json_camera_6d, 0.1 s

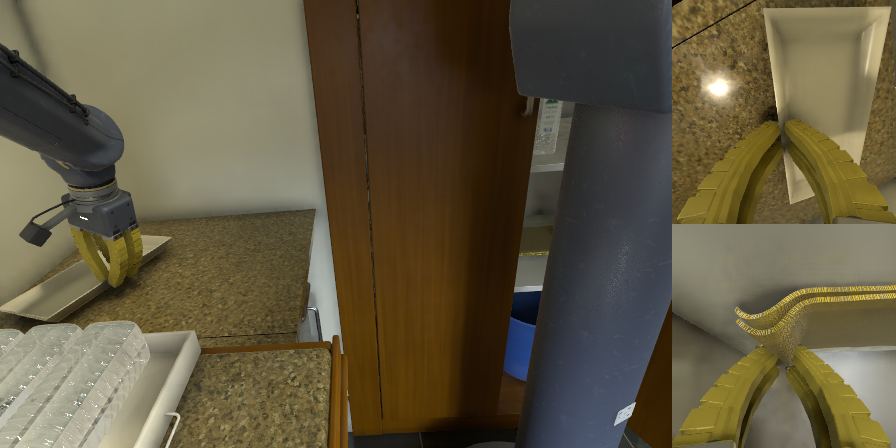R 695 12 1174, 6 27 96, -99 -7 9, 6. L -373 89 664, -7 86 51, -92 -25 29, 2. Camera 639, -9 -89 -45
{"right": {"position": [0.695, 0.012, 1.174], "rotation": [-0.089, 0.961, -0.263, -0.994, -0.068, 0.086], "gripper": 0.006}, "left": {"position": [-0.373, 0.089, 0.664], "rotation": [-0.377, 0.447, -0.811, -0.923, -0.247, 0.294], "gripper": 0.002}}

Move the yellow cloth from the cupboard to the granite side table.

{"right": {"position": [0.687, 0.015, 1.145], "rotation": [-0.064, 0.963, -0.262, -0.994, -0.039, 0.101], "gripper": 0.006}, "left": {"position": [-0.386, 0.087, 0.672], "rotation": [-0.264, 0.454, -0.851, -0.962, -0.190, 0.196], "gripper": 0.000}}
